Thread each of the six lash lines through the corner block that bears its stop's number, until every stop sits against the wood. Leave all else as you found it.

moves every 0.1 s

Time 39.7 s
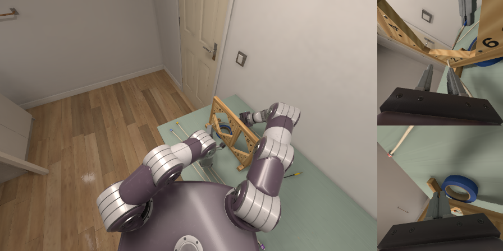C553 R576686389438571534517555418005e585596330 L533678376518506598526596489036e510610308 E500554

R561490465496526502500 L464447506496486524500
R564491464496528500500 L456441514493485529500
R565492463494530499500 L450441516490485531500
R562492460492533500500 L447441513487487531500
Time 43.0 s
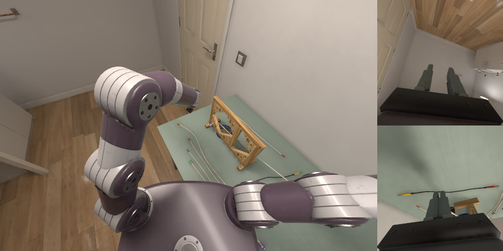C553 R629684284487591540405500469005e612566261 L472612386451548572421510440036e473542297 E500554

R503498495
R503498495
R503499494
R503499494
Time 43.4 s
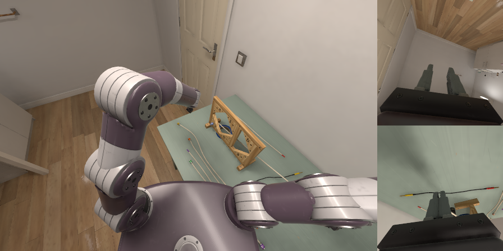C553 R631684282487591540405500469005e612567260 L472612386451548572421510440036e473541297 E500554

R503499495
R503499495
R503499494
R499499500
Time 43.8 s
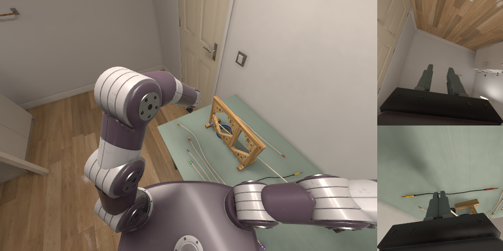C553 R632684280486591540405499468005e613567258 L472612386451548572421510440036e473542297 E500554

hold
hold
hold
hold
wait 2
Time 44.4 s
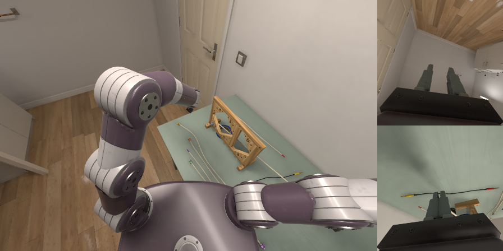C553 R631684281487591540405500469005e613567259 L472612386451548572421510440036e473542297 E500554

hold
R498499500
R497500502
R494506505502500500500
R492514508503500500500
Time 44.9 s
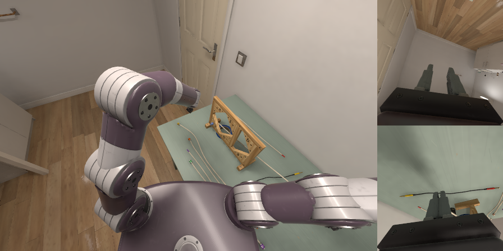C553 R630685283486590540405500469005e613568260 L472612386451548572421510440036e473541297 E500554

R490521510505500501500
R489523511505501501500
R490520510504501500500
R492514507503500500531
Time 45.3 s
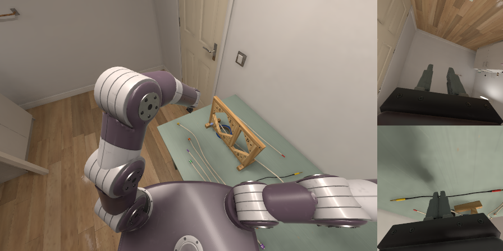C553 R626694287485588546405500469005e617576261 L472612386451548572421510440036e473541297 E500554

R495507503
R498502501501500500500
R499499500
R499496499
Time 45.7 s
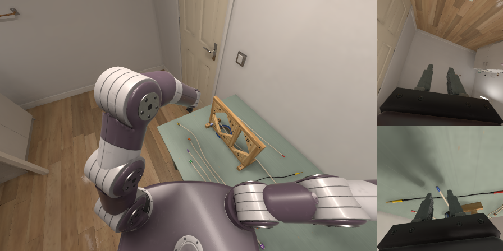C553 R625696288485587548405500469036e618579261 L472612386451548572421510440036e473541297 E500554

R500486499
R499474501501499500500
R494460506503496501500
R489451513505493502500
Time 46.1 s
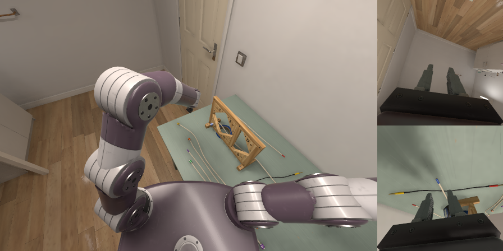C553 R625687289484586549406501467036e614570261 L472612386451548572421510440036e473542297 E500554

R481450523507488504500
R474454531508483505500
R472456532507483504500
R473456528506485504500
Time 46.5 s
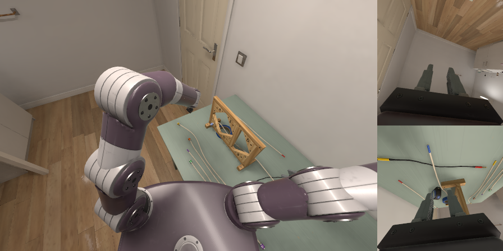C553 R616667300470580551414501449036e605557267 L472612386451548572421510440036e473542297 E500554

R478464521505489503500
R483475514504491503500
R490486507
hold
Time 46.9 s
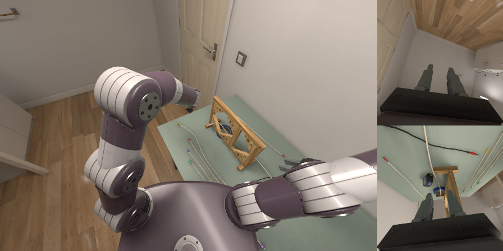C553 R610656307461577551421501439036e599551271 L472612386451548572421510440036e473542297 E500554

hold
hold
hold
B500499497
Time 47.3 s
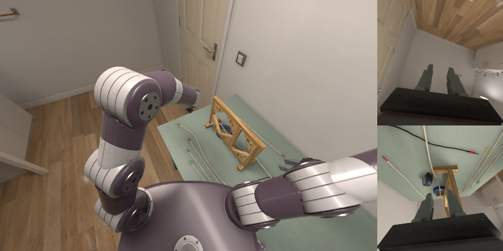C553 R610656307461577551421500439036e599551271 L472612386451548572421510440036e473542297 E500554

B500497487
B499494473
B499490458
B499487446
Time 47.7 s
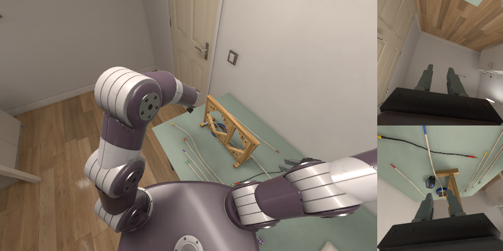C553 R610656307461577551421501439036e600551271 L472612386451548572421510440036e474542297 E500554

B498485436
B498484429
B498483425
B498482424
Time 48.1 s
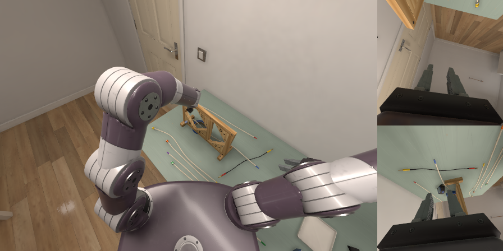C553 R610656307461576551421500439036e600551268 L472612386451548572421510440036e475542297 E500554

B497482427
B497484432
B498486440
B499489451
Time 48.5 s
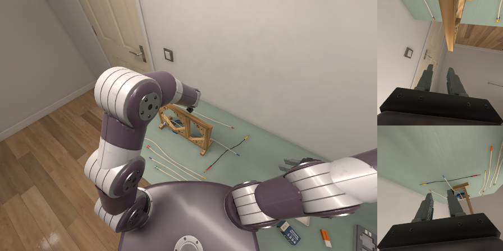C553 R609656307461576551421500439036e598551271 L472612386450548572421510439036e472542297 E500554

B499492464
B500495479
R498499500
hold
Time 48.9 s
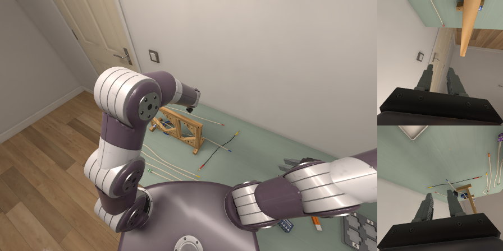C553 R609656307461576551421501439036e598551271 L472612386451548572421510439036e472541297 E500554

hold
hold
hold
L494504492495502505516
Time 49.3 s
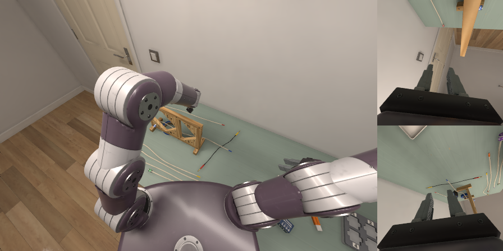C553 R610656307461576551421500439036e599551271 L472612386451548572421510440036e473542297 E500554

L487509484490505511500
L481515477484508516500
L477520473479510520500
L476523472477510521500
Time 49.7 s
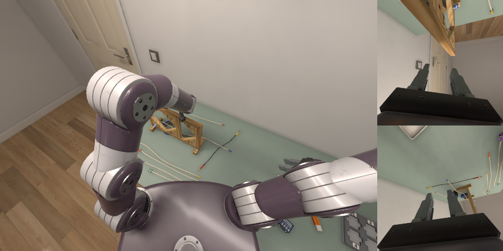C553 R609656307461576551421500439036e599551271 L465618377447552567416480450052e471540295 E500554

L477525474476511521500
L478526476475512520500
L480527477475512519500
L482529479475514518500
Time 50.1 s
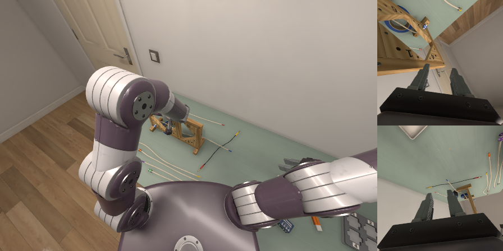C553 R610656307461576551421500439036e599551271 L457629367442558557421442478052e471541297 E500554

L485531480475515517500
L488533481475516515500
L490533482475517514500
L491534483475518513500
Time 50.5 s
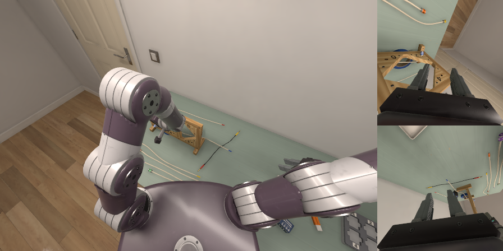C553 R610656307461576551421500439036e599551271 L452643359441564549437425521052e472545302 E500554

L491535483475519512500
L490535483474519511500
L488535482474519511500
L488534480474519510500
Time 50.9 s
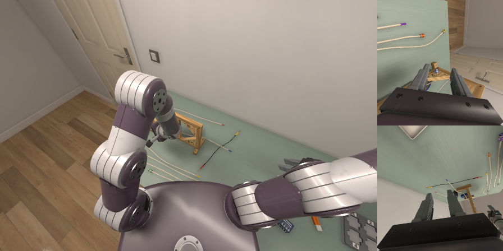C553 R610656307461576551421500439036e599551271 L448658352441570540462432563052e473551310 E500554

L488532478474519509500
L488528476475519509500
L489525473476520510500
L490523469476522510500
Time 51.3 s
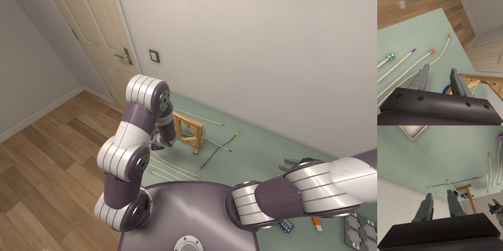C553 R610656307461576551421500439036e599551271 L443671342441575530493458590052e475559317 E500554

L490523468477523509500
L490529467478523509500
L491535468479522508500
L493538475484516506500
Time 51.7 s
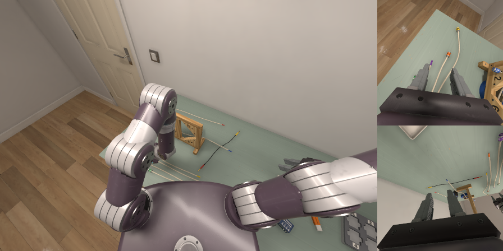C553 R610656307461576551421501439036e599551271 L439683329440576525528491595052e478571324 E500554

L496538483491510503500
L498531490
L498521495499501499500
L499510497
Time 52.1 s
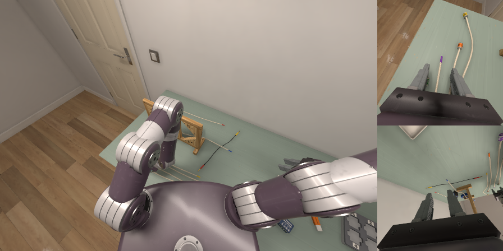C553 R610656307461576551421500439036e599551271 L438696324440576524537500593052e482586328 E500554

hold
hold
hold
L499500500500500500472
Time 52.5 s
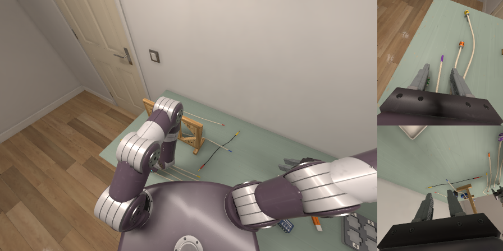C553 R610656307461576551421500439036e599551271 L438697324440577524537500593052e482587328 E500554

L499502501
L499504501
L499505501
L498505501
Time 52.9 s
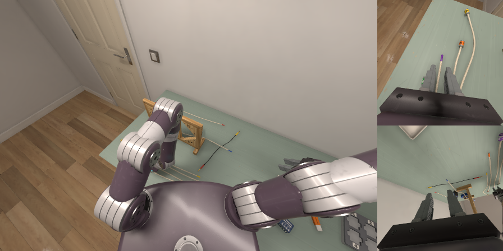C553 R610656307461576551421500439036e599551271 L438699325440576524537500593024e481588329 E500554

L498505501
L499505501
L499505500
L499504499
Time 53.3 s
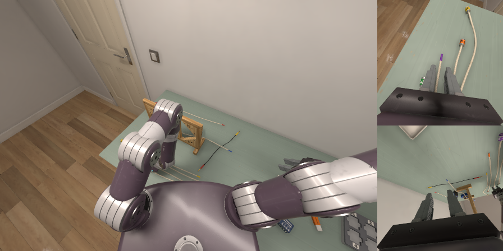C553 R610656307461576551421500439036e599551271 L438701325440576524537500593024e481591330 E500554

L499503499
L500503500
hold
L499502499
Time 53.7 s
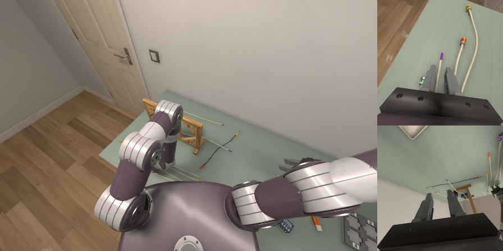C553 R610656307461576551421500439036e599551271 L438702325440576524537500593024e481592330 E500554

L499502499
L499502499
L499503500
L499500500
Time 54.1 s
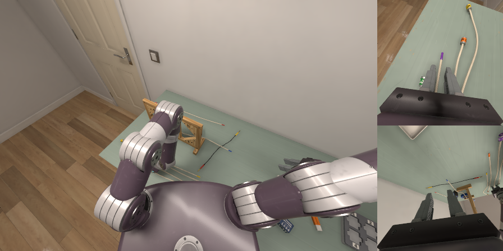C553 R609656307461576551421500439036e599551271 L438703325440576524537500593024e481593330 E500554

hold
hold
hold
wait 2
L499500499500501500476
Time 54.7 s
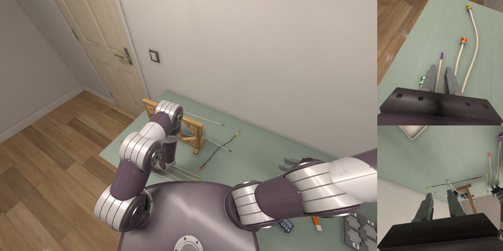C553 R610656307461576551421500439036e599551271 L438703325440576524537500593024e481593330 E500554

hold
hold
hold
hold
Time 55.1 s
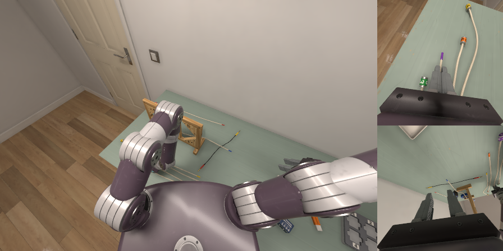C553 R610656307461576551421500439036e599551271 L438703325440576524538500593004e482593330 E500554

hold
hold
hold
L499500500
L499501500
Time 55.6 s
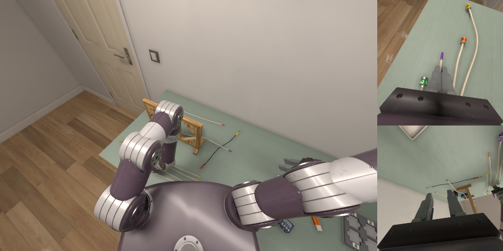C553 R610656307461576551421500439036e599551271 L438703325440576524538500593004e482593330 E500554

hold
hold
L499491502
L499480504501499500500
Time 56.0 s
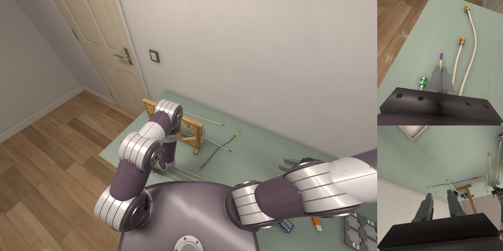C553 R610656307461576551421500439036e599551271 L438700326440576524538500593004e481591330 E500554

L498465506504498502500
L497454508507497505500
L496443509510495507500
L494435509514492508500
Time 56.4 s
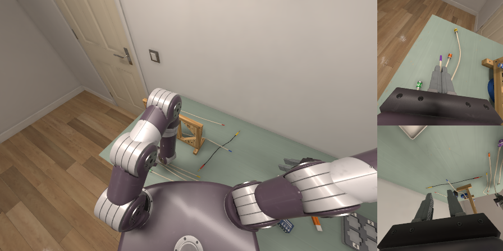C553 R610656307461576551421500439036e599551271 L437680329434570529533491594004e481574324 E500554

L492430507517490510500
L492427504518488511500
Re501500500 L492425501519487511500e491455455
L492424498519487511500e486459453
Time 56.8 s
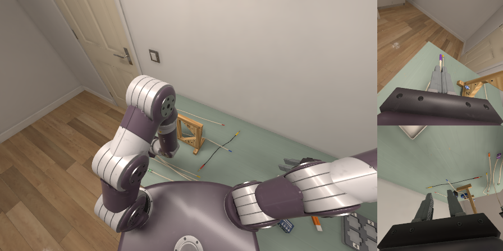C553 R610656307461576551421500439036e599551271 L434649331421551534520470593004e478553308 E500554

L493425498520488510500e484465455
L493425500520489510500e481468460
L493425505521492510500e479474462
L492425510521494510500e477480465
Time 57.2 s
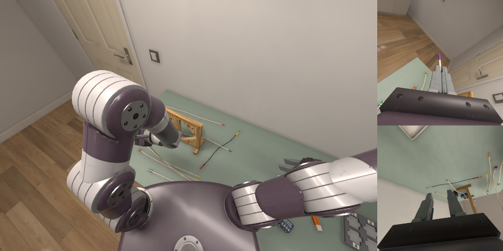C553 R610656307461576551421500439036e599551271 L433622332413534535514449585004e469539290 E500554

L491426514522497510500e478485469
L490426516523499511500e480488474
L489426518524501511500
L487426520524503512500
